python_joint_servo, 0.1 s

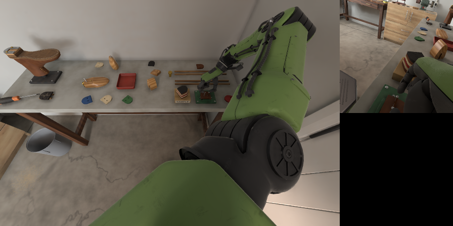R joints -62 109 65 71 71, 329 -492 46, -28 23 -93, 57 82 3, 17, tips 16 24 107, 17 68 108, 6 45 63, -10 43 56. Torso joints 646. Base. Camera 103 -44 586, 40 -33 -86, -63 -78 0
arm.servo_j([-1.089, 1.900, 1.131, 1.241, 1.241])
arm.gripper.move(0.017)
arm.move_thumb(0.016, 0.024, 0.107)
arm.move_index(0.017, 0.068, 0.108)
arm.move_middle(0.006, 0.045, 0.063)
arm.move_ring(-0.010, 0.043, 0.056)
torso.move(0.646)
base.move(0.000, 0.000, 0.000)

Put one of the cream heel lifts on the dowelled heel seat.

arm.servo_j([-0.965, 1.849, 1.145, 1.276, 1.211])
arm.gripper.move(0.033)
arm.move_thumb(0.015, 0.011, 0.113)
arm.move_index(0.015, 0.083, 0.114)
arm.move_middle(0.006, 0.044, 0.070)
arm.move_ring(-0.010, 0.042, 0.061)
